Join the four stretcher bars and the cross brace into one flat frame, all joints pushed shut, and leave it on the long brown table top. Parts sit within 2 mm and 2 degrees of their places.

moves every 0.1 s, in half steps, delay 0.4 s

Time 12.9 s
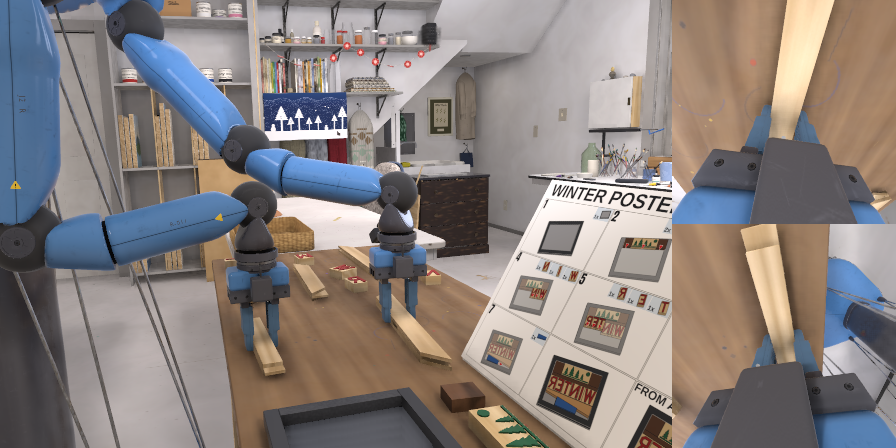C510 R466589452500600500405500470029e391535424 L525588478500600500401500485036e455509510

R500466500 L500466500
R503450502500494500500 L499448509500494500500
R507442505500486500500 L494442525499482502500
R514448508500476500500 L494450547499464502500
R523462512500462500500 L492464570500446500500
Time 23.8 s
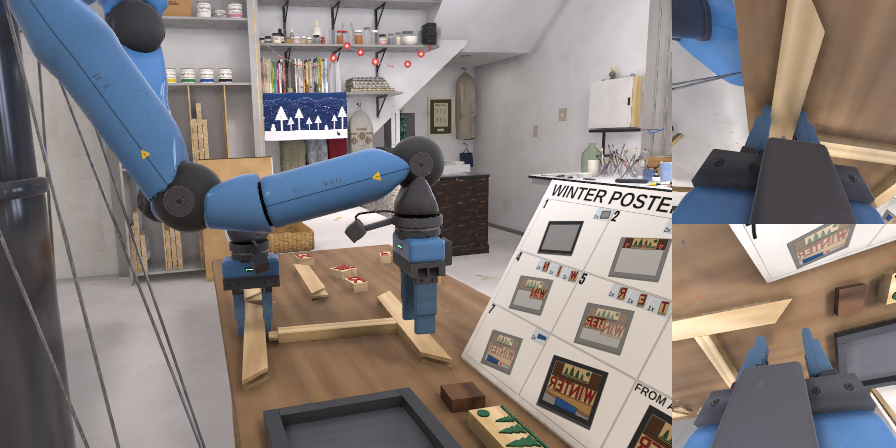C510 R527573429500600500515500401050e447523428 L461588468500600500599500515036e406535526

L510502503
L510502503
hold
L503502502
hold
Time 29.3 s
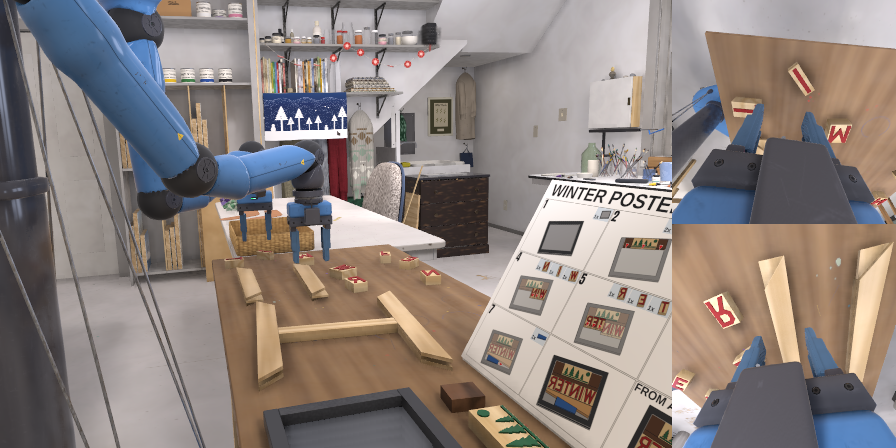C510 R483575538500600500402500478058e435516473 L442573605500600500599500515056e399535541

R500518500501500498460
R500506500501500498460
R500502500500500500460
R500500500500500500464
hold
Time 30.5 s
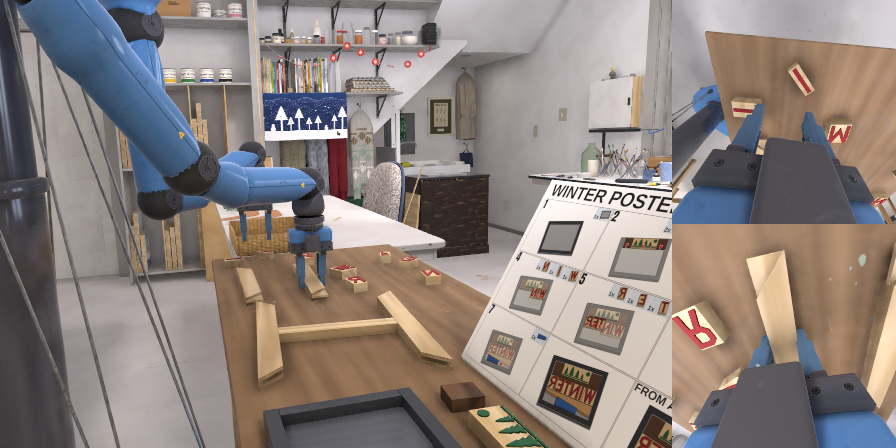C510 R483588538500600500402500478035e436515474 L442573605500600500599500515056e399535541

R508444464500488500500 L529498422500496500500
R515454442500480500500 L530498406
R521470419499472502500 L526500398500496500500
R525486403499466502500 L517500394500494500500
R528498395499462502500 L506500391498494499500
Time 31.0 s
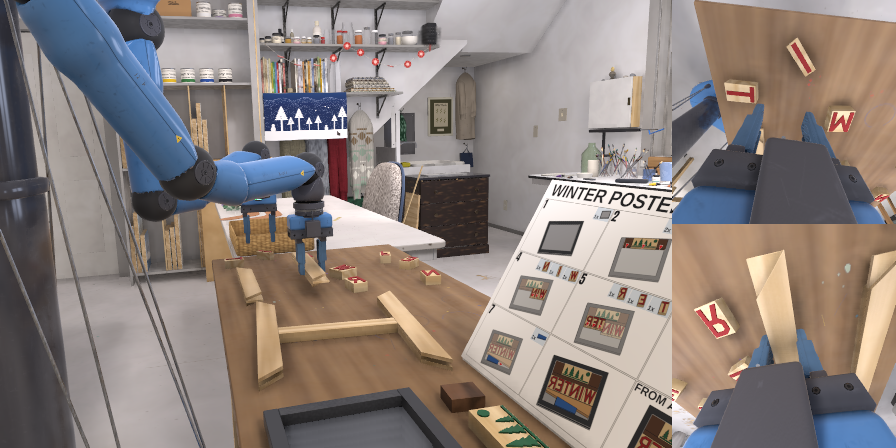C510 R484578535501600500403501475035e435517472 L447573595500600500599500517056e397536537

R528502392500462500500 L496500392498494499500
R529500390498462499500 L487500395
R529500390498462499500 L481500406498496499500
R529500393500462500500 L480500422498496499500
R529500393500462500500 L482500443
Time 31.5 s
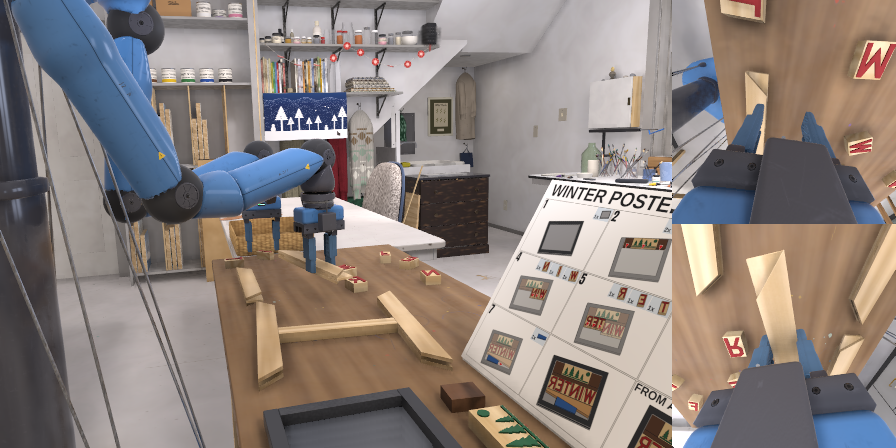C510 R490573511500600501415500447035e432525458 L451573566500600501598500521056e385535530

R531500392497462500500 L486500461498498499500
R531502392497462500500 L492500477
R529500393498462499500 L495500489
R529500390498464499500
R529500390498464499500
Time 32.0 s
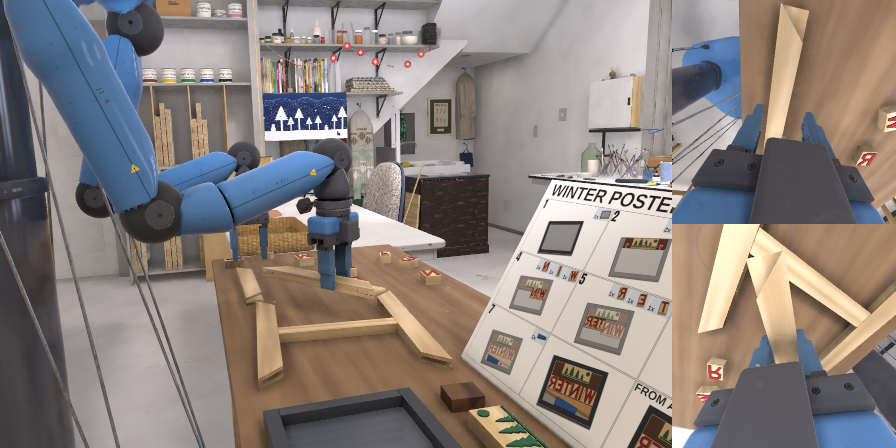C510 R498573481500600501440501420035e429530444 L447573545500600501597500524056e370532531

R531500392500462500500
R531500392500462500500
R531504392497462500500
R528510395497464500500
R526518408498468499500
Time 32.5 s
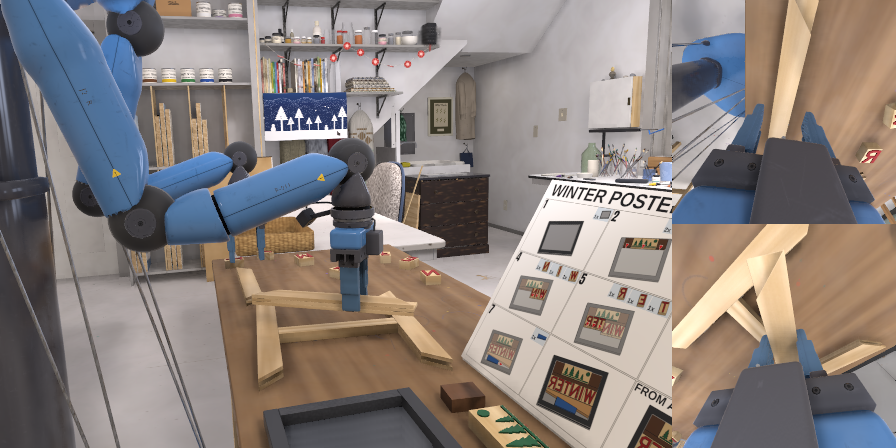C510 R506573450500600501472501404035e429531435 L446573543500600500597500525056e368531532

R523524423498472499500
R516526443498480499500
R511522461498488499500
R506516477500492500500
R504508491500496500500
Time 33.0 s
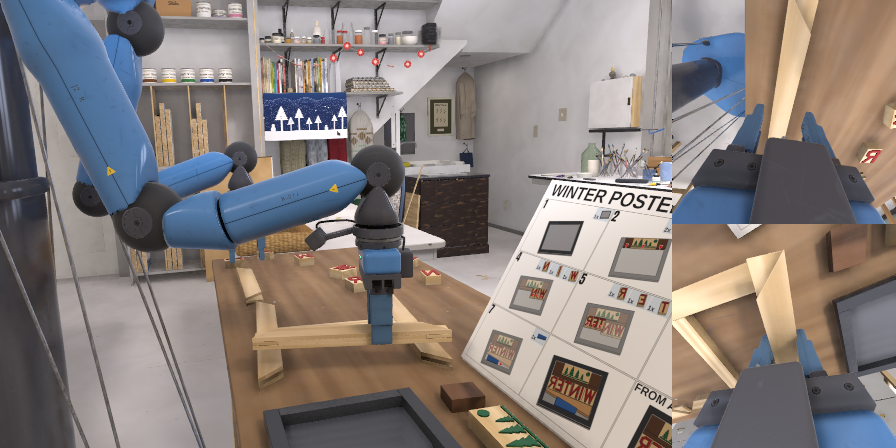C510 R512576425500600501503501400035e434530427 L446573543500600500597500525056e368531532

hold
hold
hold
hold
hold
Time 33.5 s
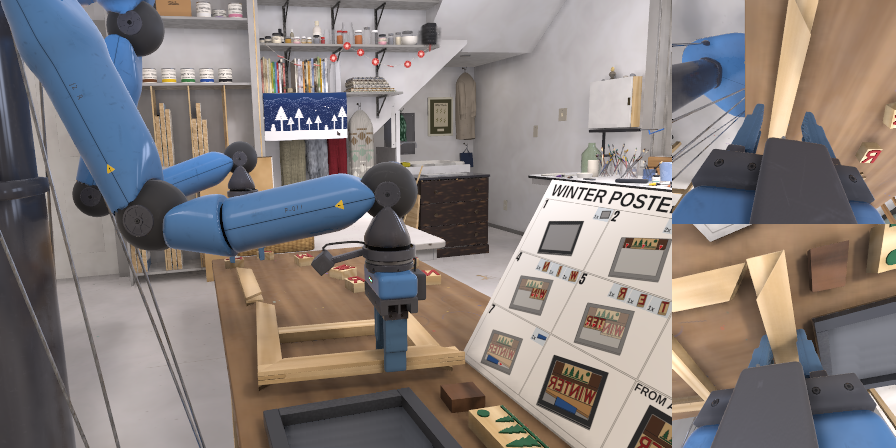C510 R515581415500600500515500401035e436529424 L446573543500600500597500525056e368531532

R498512499 L498518499
R498524499 L498536499
R498528499 L500548500
R500526500 L500554500
R499518502 L500548500
R500510503 L500534500500500500460
R498506506 L500518500500500500460
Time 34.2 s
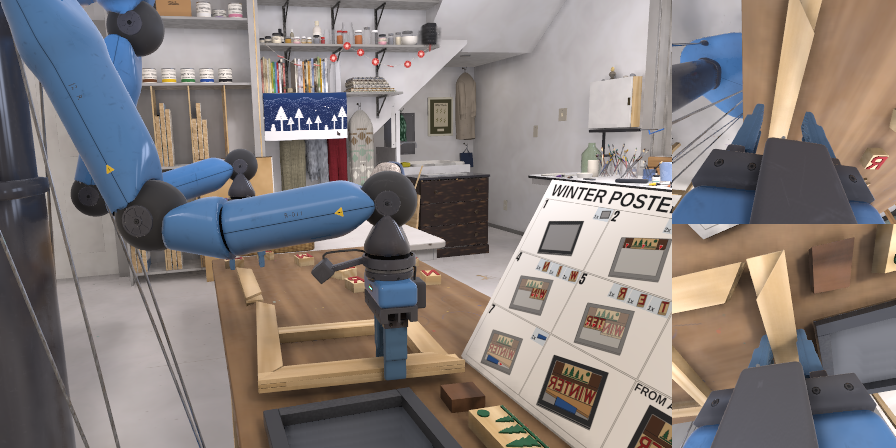C510 R515584415500600500515500401035e436529424 L446577543500600500597500525056e367531532

R497502508 L498506499500500500460
R497500510
R497500515 L500500500
R497500522 L500500500500500500460
R497500525
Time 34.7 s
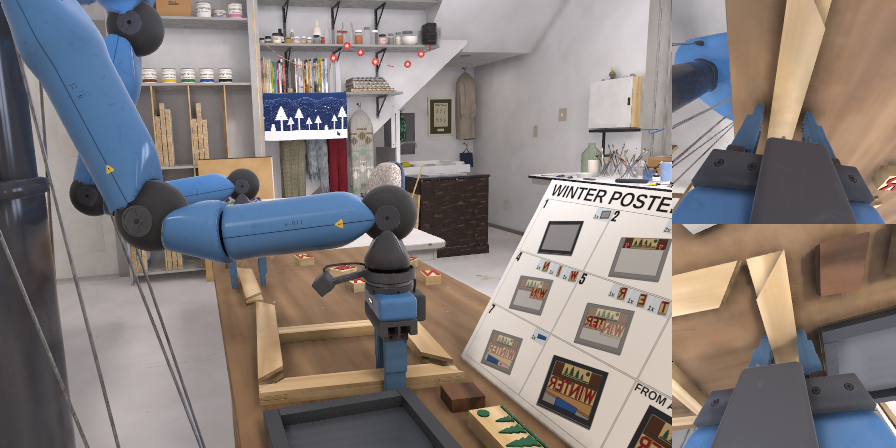C510 R515588416500600500515500401035e436529424 L446588543500600500597500525056e367531532

R497500525
R495500524
R495500521
R497500518
R498500513
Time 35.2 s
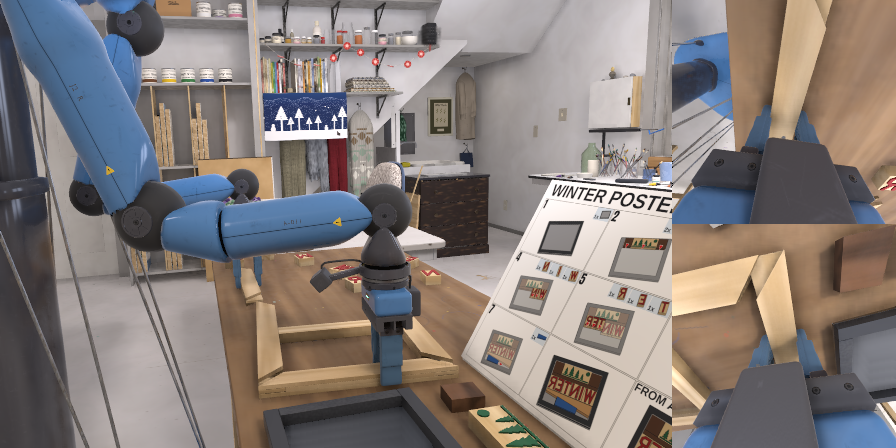C510 R514588420500600500515500401035e434530426 L446588542500600500597500525036e366531532

R500500507
hold
R499500502
hold
hold
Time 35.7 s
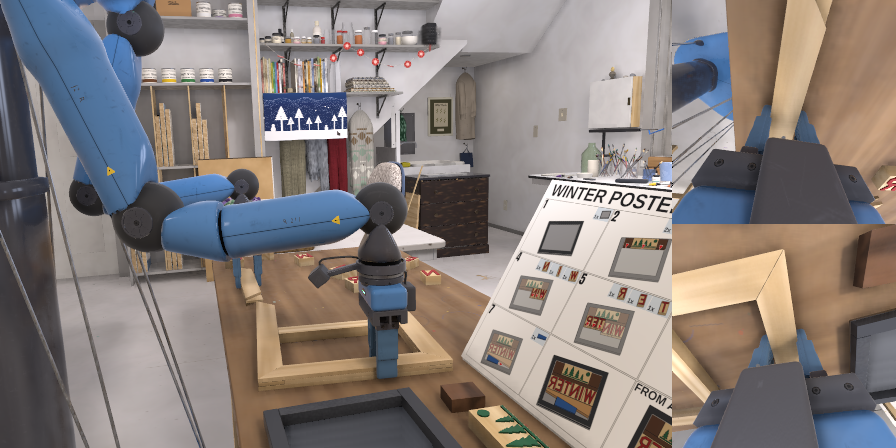C510 R513588426500600500515500401035e433530428 L446588542500600500597500525036e366531532

hold
L500478500
L503454500
L508442496500508500500
L517442490500520500500
L531454480500532500500
L540472475499542502500
L549486469499552502500
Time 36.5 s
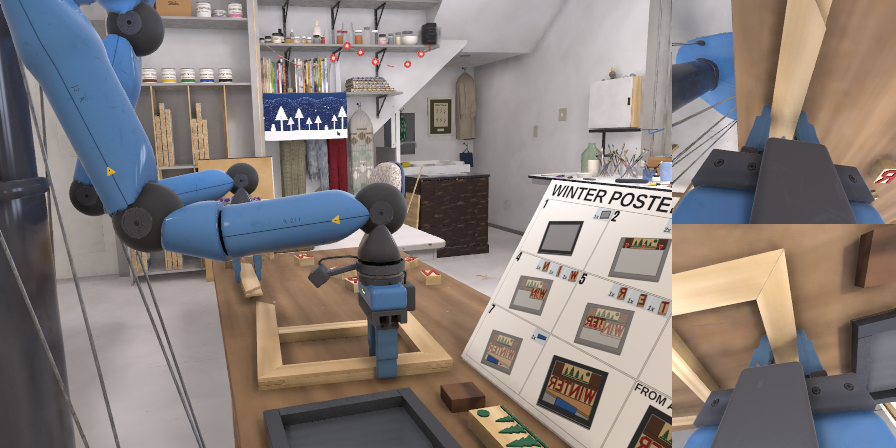C510 R513588426500600500515500401035e433530428 L446583542500600500597500525036e367531532

L553496467500558500500
L554498465500560500500
L554498465498560499500
L554500465498558499500
L554500465500558500500
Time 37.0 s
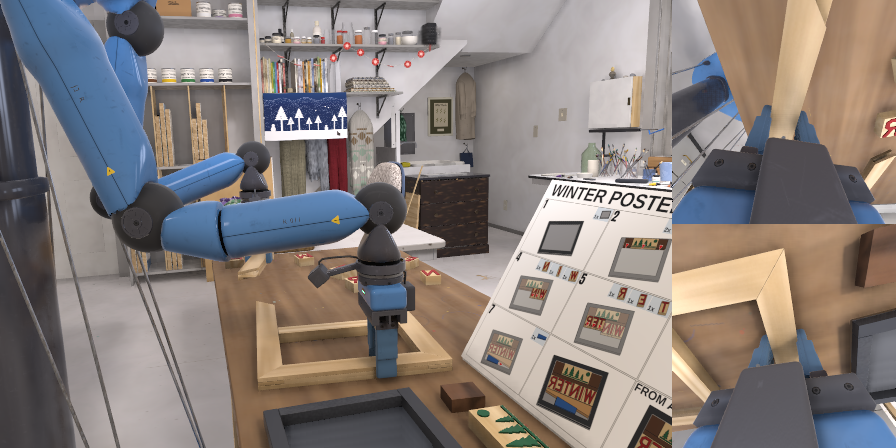C510 R513588426500600500515500401035e433530428 L455573537500600500600500491036e378534536

L554498465500560500500
L554498465498560499500
L554504465498558499500
L552508466500558500500
L545516471500552500500
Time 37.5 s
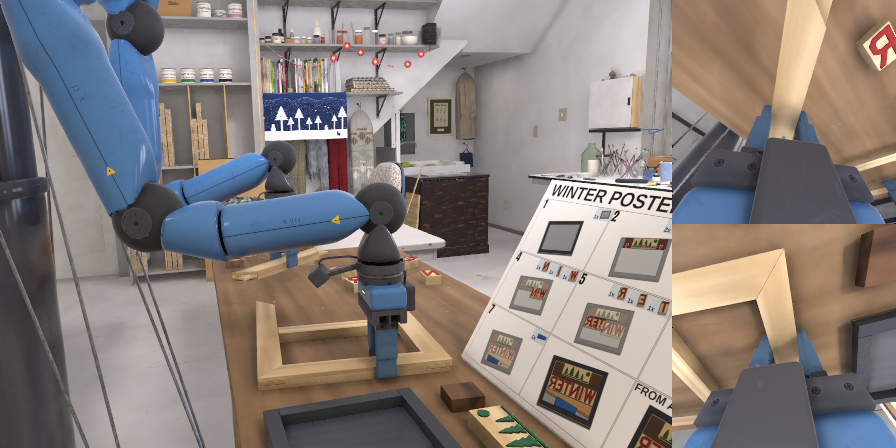C510 R513588426500600500515500401035e433530428 L470573527500600501578500438036e394536536

L537522475500542500500
L527524483498530499500
L518522488498520499500
L510516493500512500500
L505508496500506500500
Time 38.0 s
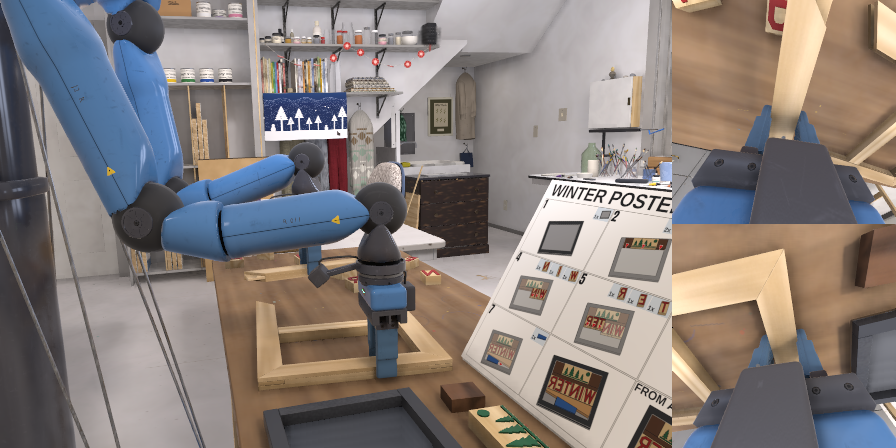C510 R513588426500600500515500401035e433530428 L483575518500600500537500407036e409535533

L501502498
hold
hold
hold
hold
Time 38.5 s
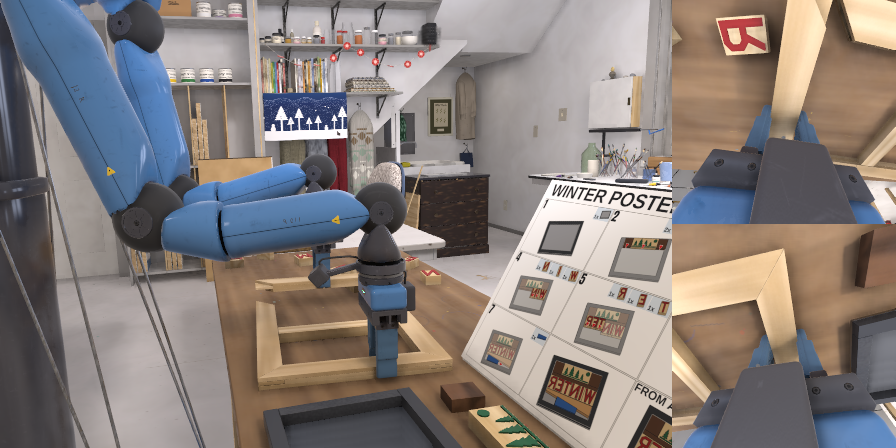C510 R513588426500600500515500401035e433530428 L489581514499600500516500401036e413534532

L500512500
L500524500
L499528502
L499526502
L501518498
L501510496
L502504494
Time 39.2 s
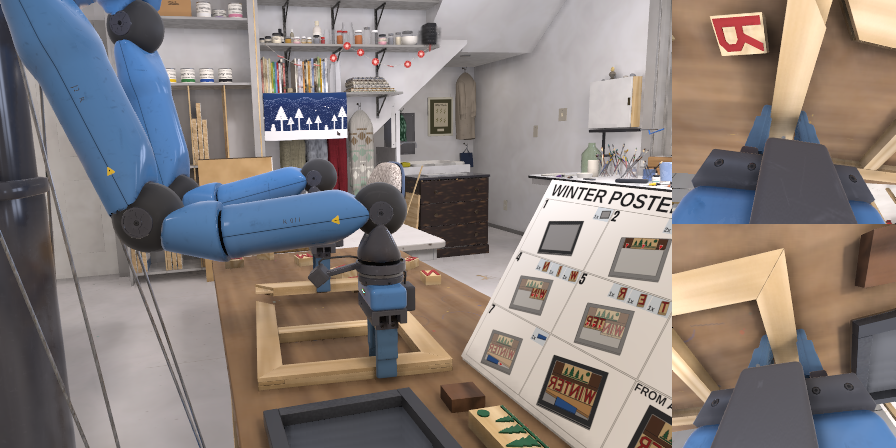C510 R513588426500600500515500401035e433530428 L489584514499600500516500401036e412534532

L500502493
L500500490500502500500
L500500486
L504500481
L503500475
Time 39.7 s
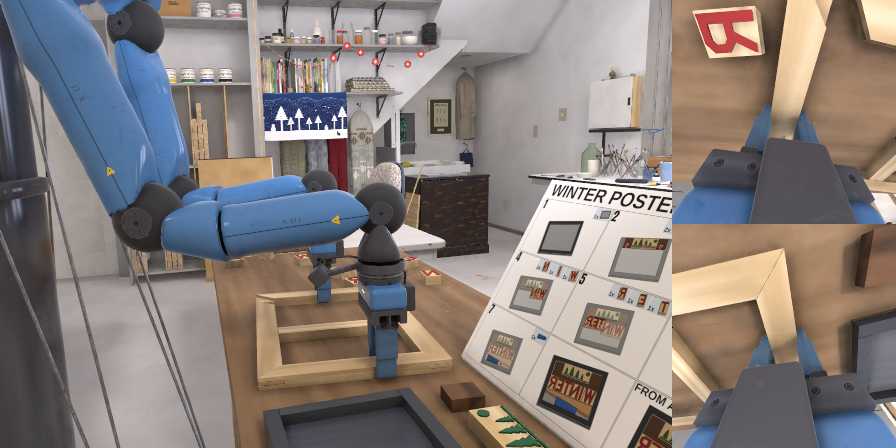C510 R513588426500600500515500401035e433530428 L490588514500600500516500401036e412534532

L504500473
L503500475
L503500478
L503500482
L501500488
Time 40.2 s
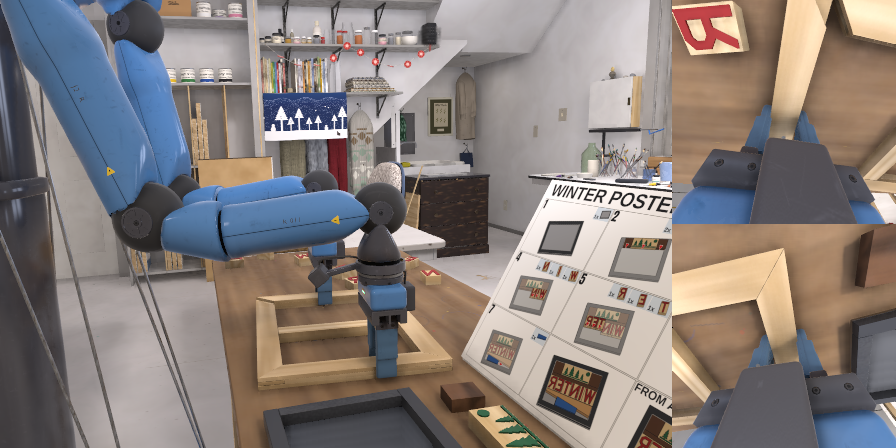C510 R513588426500600500515500401035e433530428 L490588509500600500515500401036e414534531

L502500494
hold
hold
hold
hold
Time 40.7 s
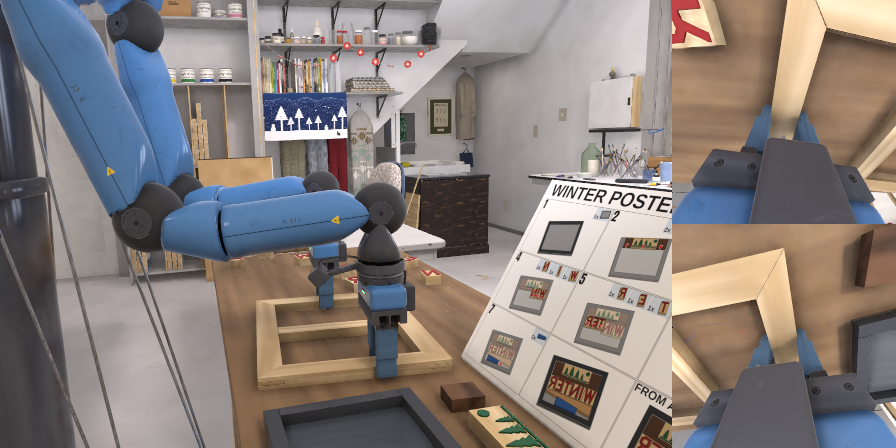C510 R513588426500600500515500401035e433530428 L491588504500600500515500401036e415533529

hold
R500502500500500500521 L500500497500500500521
hold
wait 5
L499500502
R500486500 L499488502
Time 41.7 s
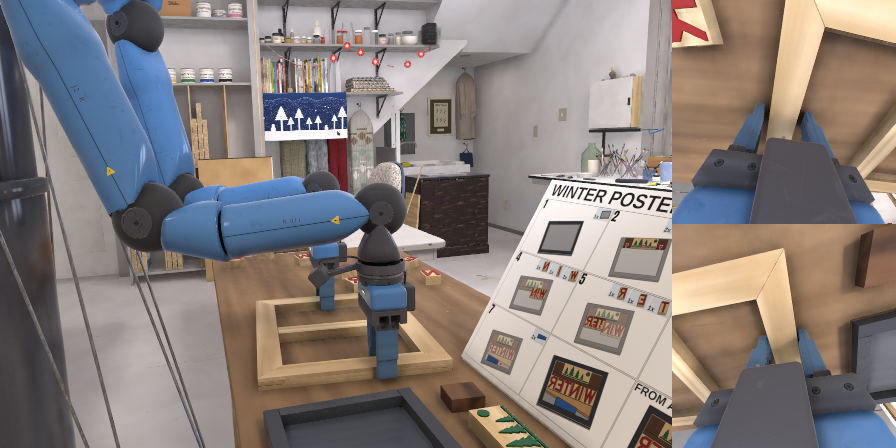C510 R513588426500600500515500401041e433530428 L491588503500600500515500401054e416533529

R500464500 L500466500
R499448492 L499448509
R493440475 L494440523
R485446452 L486446544
R476458431 L480458567
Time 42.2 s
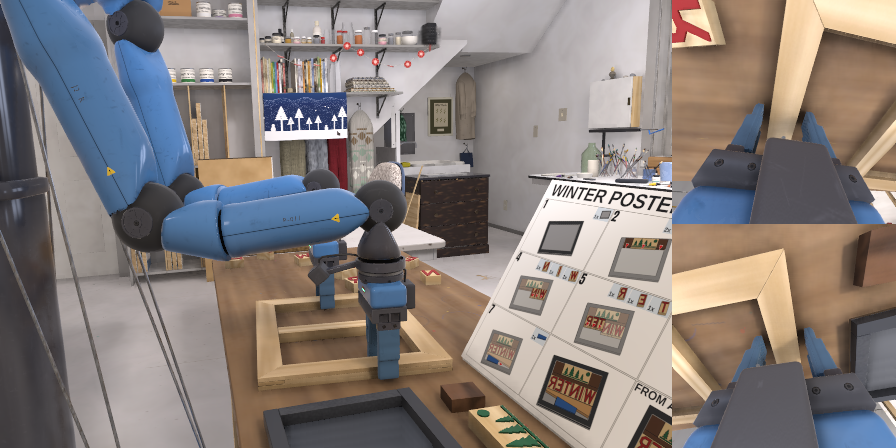C510 R513586426500600500515500401056e433530428 L491586503500600500515500401057e416533529

R471474413 L477474584
R469486399 L473486596
R469492402 L474492595
R473494414 L476496581
R479496433 L481498565
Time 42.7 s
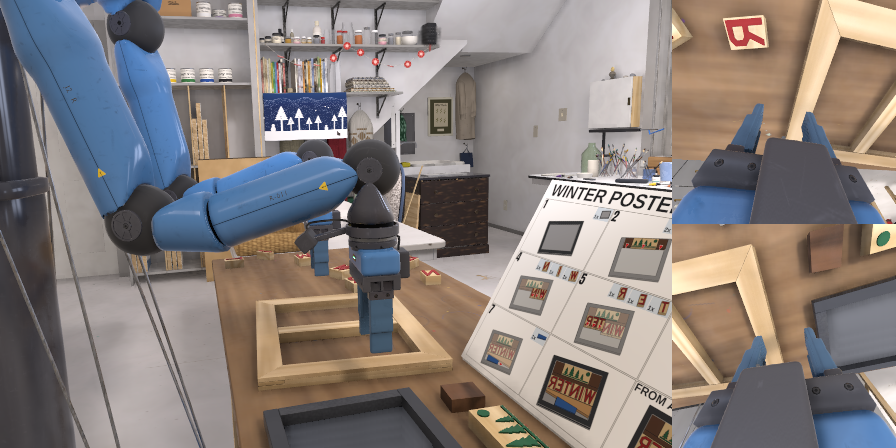C510 R510574416500600500515500401056e432530425 L489573513500600500515500401057e413534532

R486498454 L489498546
R491498471 L492500529
R494498484 L496500517
R499500492
R500500497 L500498503
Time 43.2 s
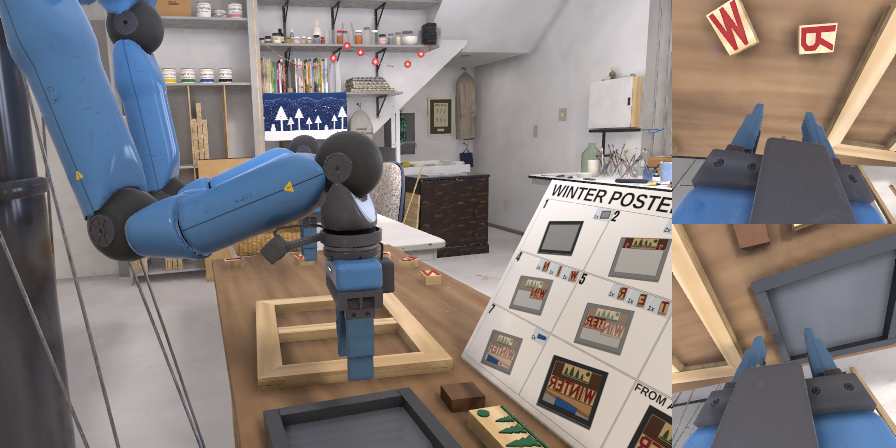C510 R502571391500600501515501401056e429531418 L482571537500600500515500401057e405535536

hold
hold
hold
hold
hold
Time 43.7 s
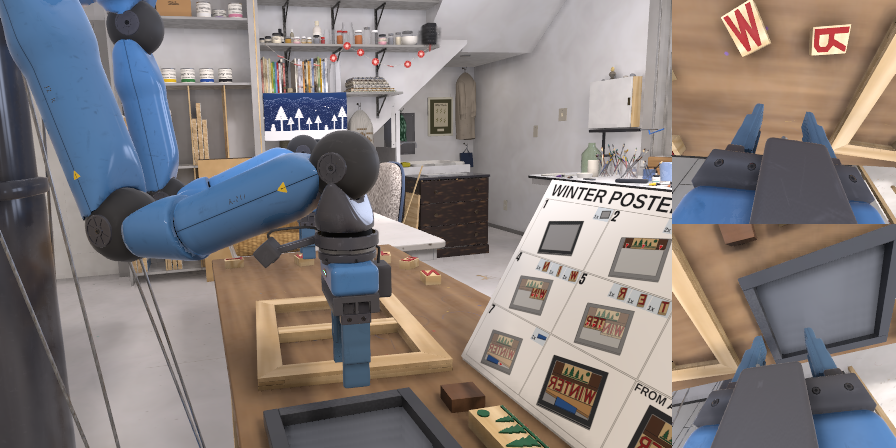C510 R501571387500600500515500401056e429531417 L481571540500600500515500401057e405535536

hold
hold
hold
hold
hold
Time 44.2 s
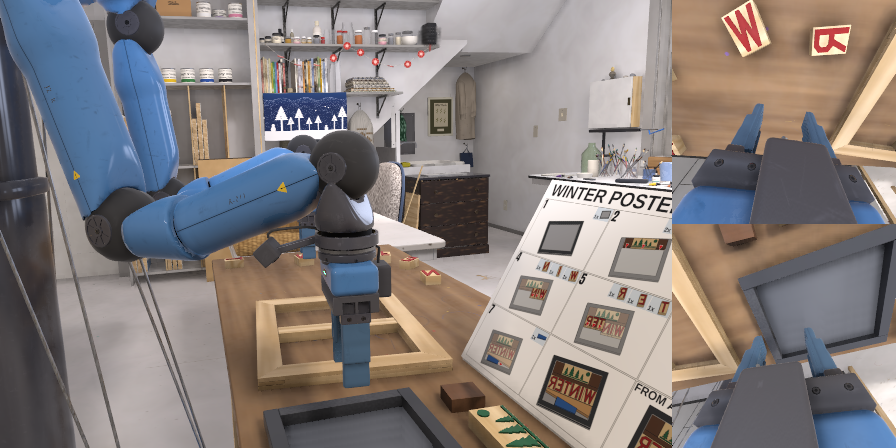C510 R501571387500600500515500401056e429531417 L481571540500600500515500401057e405535536

done
